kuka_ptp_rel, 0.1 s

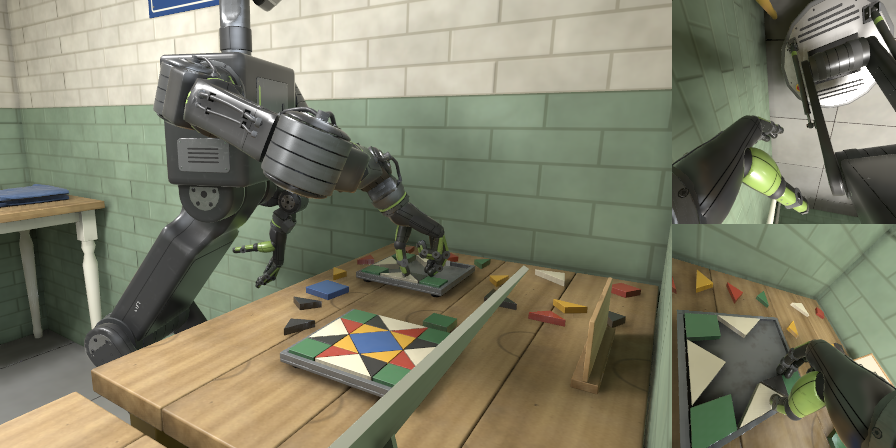R joints 73 35 -98 123 33 -70 74, 407 -40 860, 0 0 -100, 91 41 0, 31, tips 15 23 125, 24 69 126, 6 69 125, -10 40 66, -21 40 59. L joints -60 3 -2 141 0 -108 26, -63 193 755, -86 -22 -46, -39 -32 87, 96, tips 15 12 123, 21 -106 124, 4 -106 125, -13 -107 122, -28 -104 102. Torso joints 422. Base. Camera 478 -936 1135, -25 95 -21, 97 26 0

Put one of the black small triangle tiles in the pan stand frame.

R: PTP_REL {A1 0.21, A2 0.04, A3 0.17, A4 0.14, A5 0.33, A6 -0.15, A7 -0.10}
R: GRIP(30.9)
